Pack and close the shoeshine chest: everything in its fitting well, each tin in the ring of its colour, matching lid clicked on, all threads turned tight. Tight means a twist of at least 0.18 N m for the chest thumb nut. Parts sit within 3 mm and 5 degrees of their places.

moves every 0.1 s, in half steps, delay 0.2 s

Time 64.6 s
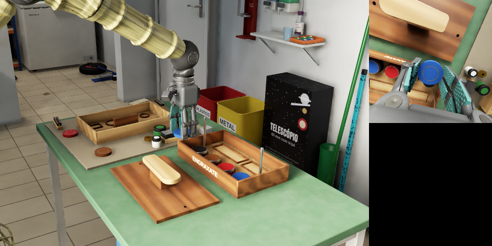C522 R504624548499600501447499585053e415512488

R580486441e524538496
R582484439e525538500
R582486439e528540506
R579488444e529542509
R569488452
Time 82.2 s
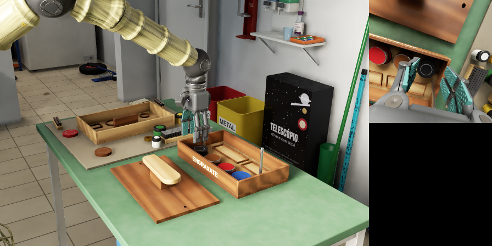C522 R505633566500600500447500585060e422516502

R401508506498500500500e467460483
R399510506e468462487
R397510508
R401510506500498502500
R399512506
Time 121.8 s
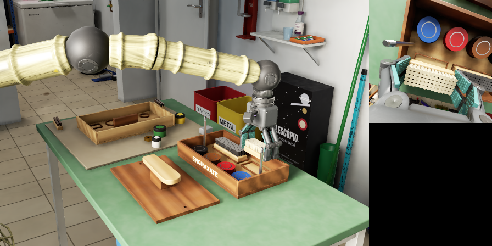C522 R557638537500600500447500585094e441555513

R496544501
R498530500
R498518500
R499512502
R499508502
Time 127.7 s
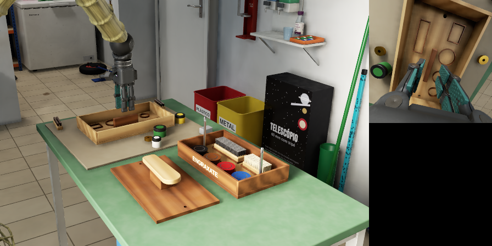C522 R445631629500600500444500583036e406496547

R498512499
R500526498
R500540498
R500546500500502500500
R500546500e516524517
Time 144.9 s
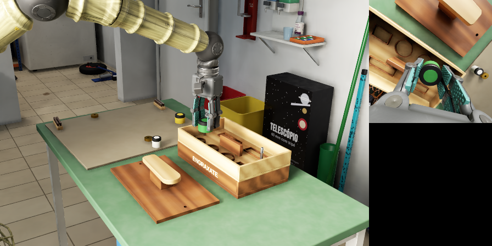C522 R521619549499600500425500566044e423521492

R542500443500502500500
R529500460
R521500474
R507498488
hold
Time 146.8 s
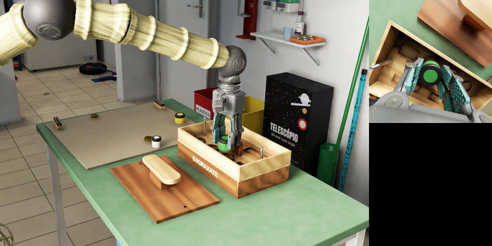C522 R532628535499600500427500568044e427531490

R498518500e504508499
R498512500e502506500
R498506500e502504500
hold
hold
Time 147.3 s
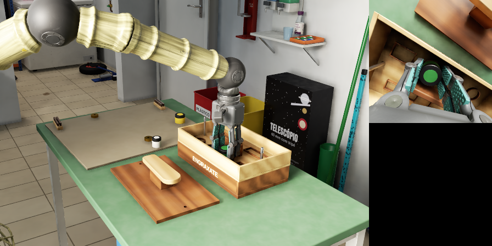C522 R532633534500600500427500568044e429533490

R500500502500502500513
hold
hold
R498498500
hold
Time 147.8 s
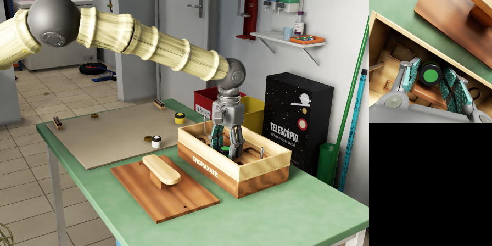C522 R532634535500600500427499569057e429533490

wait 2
R500482500
R499462502
R496440507
R492430516
R484438545
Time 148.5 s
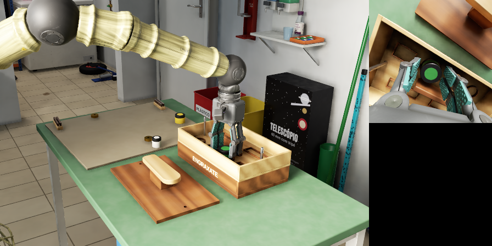C522 R532628535500600500427499569057e427530490

R475456574e493470531
R468474596498502500500e497474540
R465484603e499478548
R464492605500502500500
R466494605500504500500
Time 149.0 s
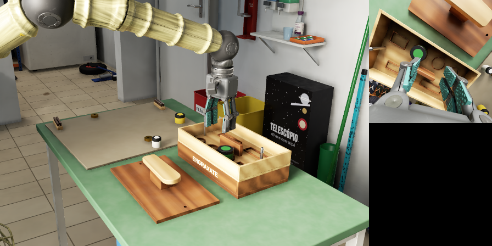C522 R526616552500600500428500569057e425522499

R463496604500504500500
R464500605500504500500e499488556
R465500603502504500500
R465504603502504500500
R463506604500504500500
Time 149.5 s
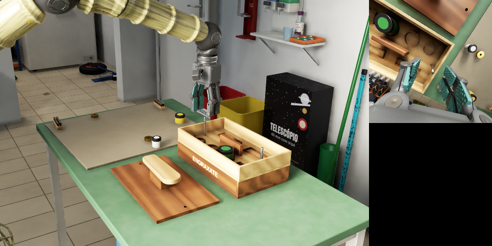C522 R516615581500600499430500572057e425517516

R462506606500504500500e500498568
R464508605500504500500e500504566
R465510603e499506570
R465514603502504500500e497506571
R465518603e497510573
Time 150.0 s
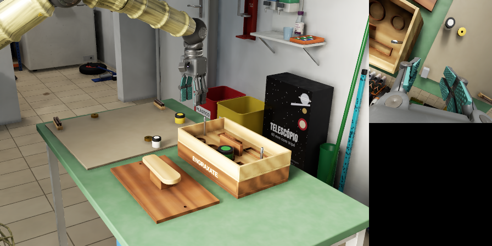C522 R507617609500600499433500574057e425517535

R466528597500502500500e499518572
R468538590500502500500e500524568
R477552567e504528552
R486556543e507528537
R492550518e509524518
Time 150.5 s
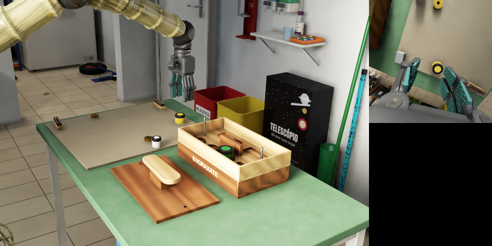C522 R498625636500600499435500576057e424522554

R498534507
R500516502
R500504500
hold
hold
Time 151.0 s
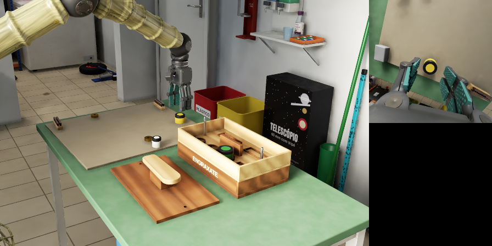C522 R497635640500600500435500576057e426526557

hold
hold
hold
R500500498
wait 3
R500512502
R503528503
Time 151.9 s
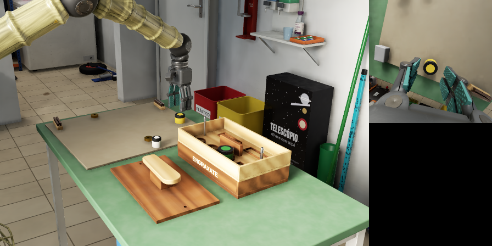C522 R497635640500600500435500576057e426526557

R503542503
R500546502
R498536500
R500520500
R500510500
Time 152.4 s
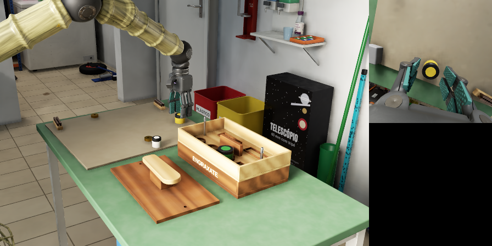C522 R497644640500600500435500576057e428531559

hold
hold
R498498500500502500475
hold
hold
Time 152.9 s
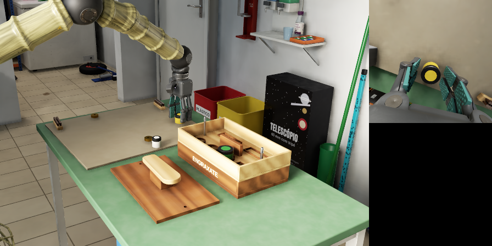C522 R497646640500600500435500576057e428532560

R500500500
hold
R500500500500500500492
hold
hold
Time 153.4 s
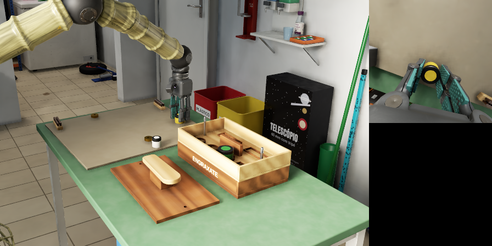C522 R497646640500600500436500577037e428532560

R500484500
R500466498
R502442489e493474479
R505428478e492466467
R512426456
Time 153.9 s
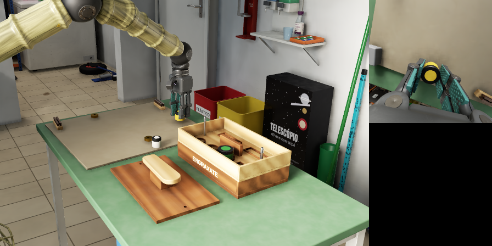C522 R498637638500600500436500577037e427528557

R519434434
R523446418
R526456411
R525462408e499480426
R525466408
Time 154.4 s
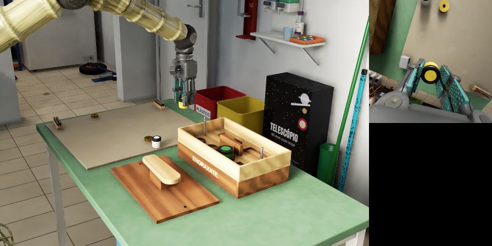C522 R503622621500600500436500576037e425518542

R526470405
R526474405
R526474405500502500500e496492433
R526476405e496496433
R526480405e495498437
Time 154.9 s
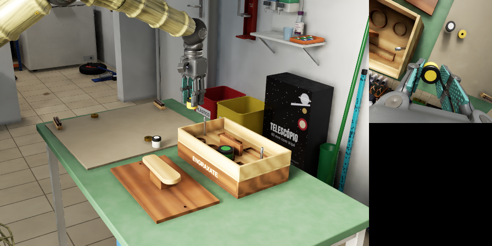C522 R510615594500600500436500577037e424515522

R526482403e494500440
R526484403e494502442
R526486403e496506441
R526494405e497510445
R525506409e498514451
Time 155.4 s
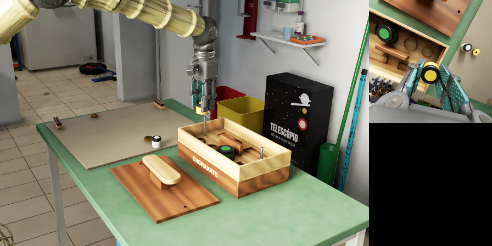C522 R518610565500600501436499577037e422515504

R520522429e504518464
R513534452e506520476
R506536476
R502528493
R499514502
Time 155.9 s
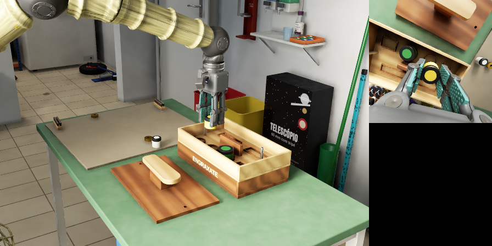C522 R522617550500600500436500577037e423520495

hold
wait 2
R500498500
hold
R498506500
R499520502
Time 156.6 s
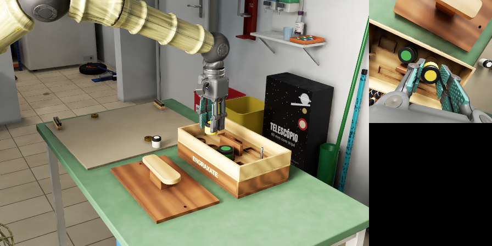C522 R522619550500600500436500577037e423520495

R500534502
R500548502
R500548502
R500536502
R498524500
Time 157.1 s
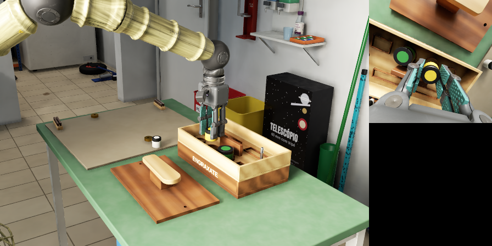C522 R522629551500600500436500577037e426524497

R496518501
R498510500e505508495
hold
R500498500500502500504
hold
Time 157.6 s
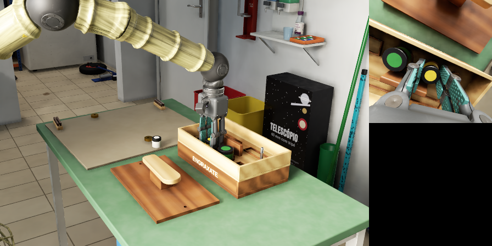C522 R522633551500600500436500577037e427526497

R499498502500500500500
hold
hold
R498500500500500500513
hold
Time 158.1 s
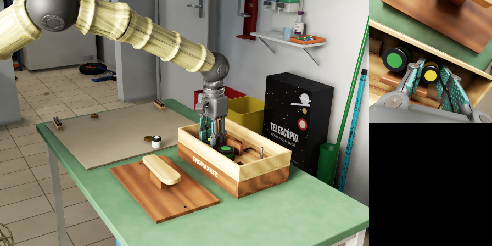C522 R522633551500600500437500577037e427526497

R500498500
hold
hold
hold
R499484502
R499464502
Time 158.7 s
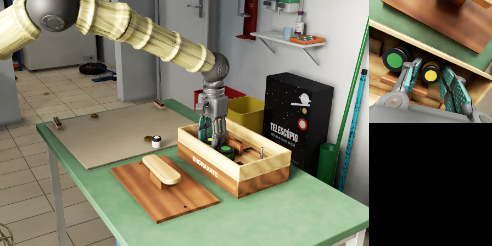C522 R522633551500600500437500577050e427526497

R499442504
R497432515
R498438542
R499450570500500500496e500486543
R498468593e508496558
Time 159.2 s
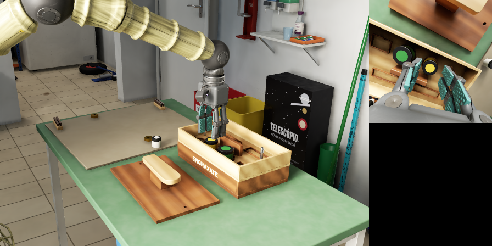C522 R522620553500600500437500577050e424520499

R498482601e513500571
R499490605e514504575
R496496604e512508575
R497502606e513514577
R497508606e513518577
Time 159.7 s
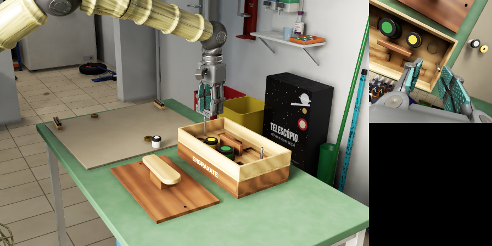C522 R522614579500600500437500577046e427520518

R498520601e513524577
R497532597e514532575
R497552581500502500500e516538564
R499570562e515542552
R500574535e516540531
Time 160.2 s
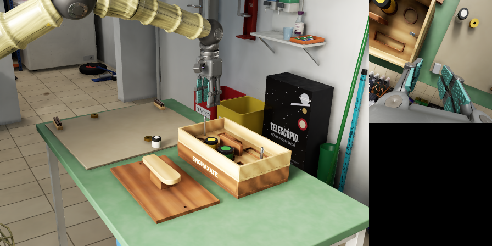C522 R521621608499600500437500578046e430528539

R497568515e513532513
R499550504
R498532500
R500514500
hold
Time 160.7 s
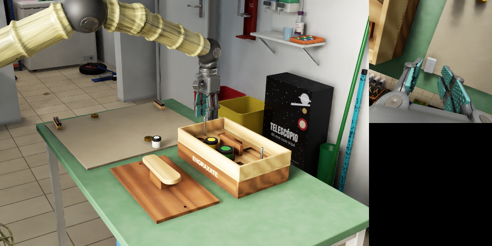C522 R521637614499600500437500578046e434536544

R498500500
R498500500
R500502500
R500512500
R500526500500498500500
R500538500
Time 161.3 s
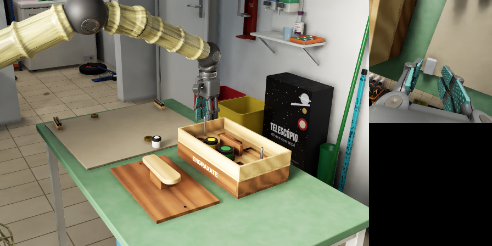C522 R521638613500600500437500578046e434537544

R500540500
R498532500
R498520500
hold
R500502502
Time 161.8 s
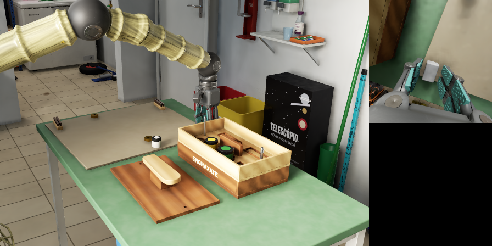C522 R521648613499600500437500577046e436541545

R500500500500500498474
hold
R498498500500500500500
hold
hold
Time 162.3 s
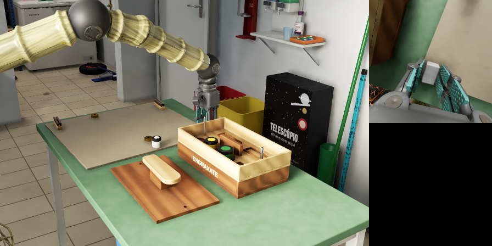C522 R521648613500600500437500577027e435541546

R500498500
R500498500500500500490
hold
hold
hold
hold
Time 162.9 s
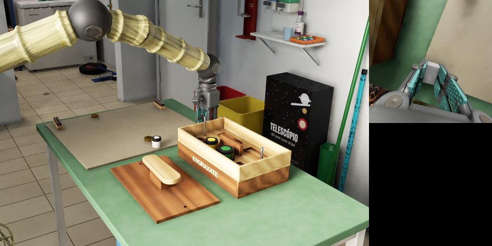C522 R521648613500600500437500577027e435541546

R500482500
R500462500
R500436498500496500500e490474486
R500418492500490500500e489466478
R505406476500482500500e486460468
R507408461500474500500e488462460
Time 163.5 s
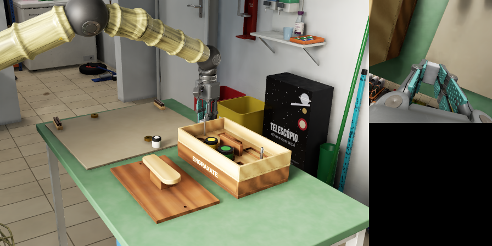C522 R522636612500600500434500575027e433535543

R512426448500468502500
R515446437500464502500
R516468428500464502500
R515476426500464500500
R515482426500462500500
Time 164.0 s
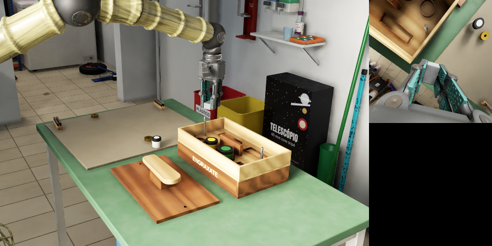C522 R525618597500600500415500552027e431528529

R515486426500462500500e502506440
R517490426498462500500e502510440
R517494424498462500500
R517496424500464500500
R515496424500464500500
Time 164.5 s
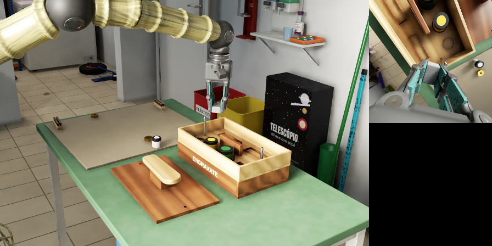C522 R529615576500600500402500518027e432529513

R515498424500464500500
R517500424500464500500
R517500426500464500500
R517502426500462500500e498522451
R515504424500462500500e498524451
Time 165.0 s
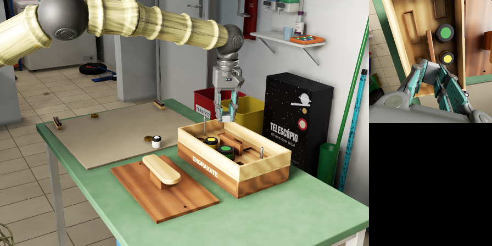C522 R534615555500600500401500483027e431532499

R515504418500464500500e499522453
R520504411500466500500
R521506407500472500500
R518510413498480500500
R516510428498488500500
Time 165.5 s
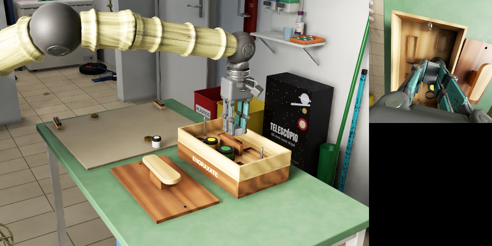C522 R540617529500600500413500451027e430539486

R509514453500494500500
R504514474
R502508489
hold
hold
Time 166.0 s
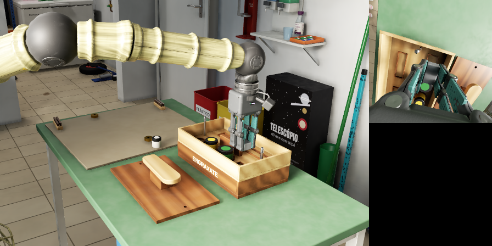C522 R542620519500600500415500447027e430542481

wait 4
R499498502
hold
hold
hold
R496512501
R496530501e502514491
R496546499e504520491
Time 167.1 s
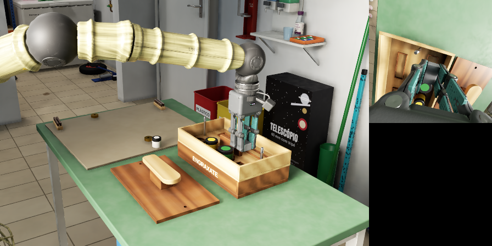C522 R542621519500600500415500447027e430542481

R498554499e504522493
R498546500e505520497
R499532502
R497520503
R496514501
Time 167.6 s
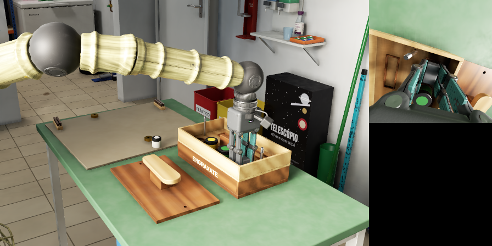C522 R541633519500600500415500447027e431548480

R498506500
R500506500
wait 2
R500498500
R500490500
R499484502
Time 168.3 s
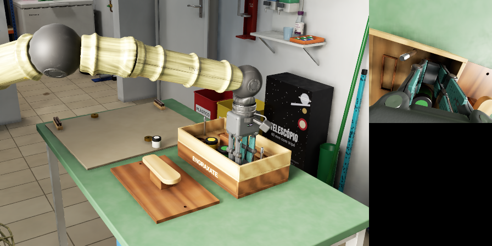C522 R541635519500600500415500447027e431548480

R499482502
hold
R498496500
hold
hold
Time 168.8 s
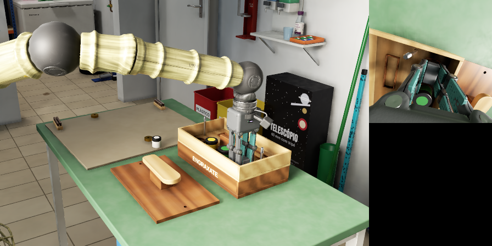C522 R541632519500600500415500447027e431547480

hold
hold
R500506502
R500512502
R500514502
R498512500
